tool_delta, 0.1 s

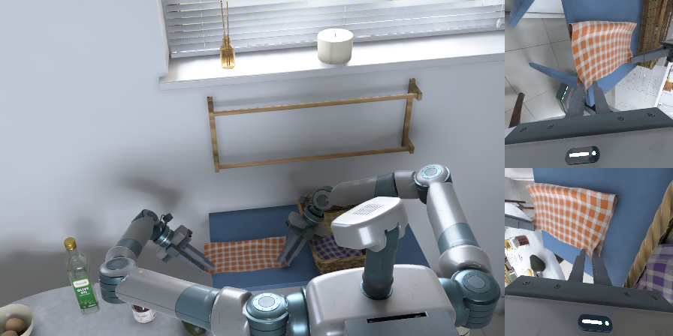R 43 1340 1334, -52 82 -23, 83 55 8, 17. L -215 1343 1313, 70 70 -10, 71 -70 7, 19. Base. Camera 1364, -3 58 81, 100 5 0

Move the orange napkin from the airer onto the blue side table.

R498504496494500501504 L498497495500500500505 B500500500
